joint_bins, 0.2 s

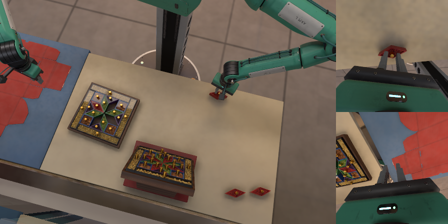R joints 83 65 -107 102 -98 68 -136, 531 -405 153, 0 0 -100, -8 -100 0, 24. L joints 63 80 -125 133 36 -55 63, 237 366 45, 0 1 -100, -20 -98 -1, 22. Torso joints 789. Base. Camera 806 247 1139, -33 -7 -94, -35 93 5

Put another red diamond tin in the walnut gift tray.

128 128 128 128 128 128 128 55 128 128 128 128 128 128 128 0 128 128 128 128
